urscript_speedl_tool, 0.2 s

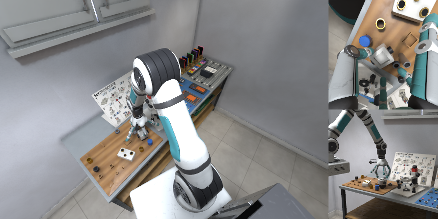R -154 779 507, 0 100 0, -53 0 85, 80, tips 0 -48 147, 112 -36 130, 28 39 147, -28 39 147, -111 -36 131. Base. Camera 904, 0 75 66, 100 0 0

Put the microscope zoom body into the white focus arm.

speedl(in_tool([-0.009, 0.001, 0.048, 0.00, 0.00, 0.00]), a=5)
rq_move(126)
set_thumb([0.000, 0.000, 0.000])
set_index([0.000, 0.000, 0.000])
set_middle([0.000, 0.000, 0.000])
set_ring([0.000, 0.000, 0.000])
set_little([0.000, 0.000, 0.000])
set_base([0.000, 0.000, 0.00])
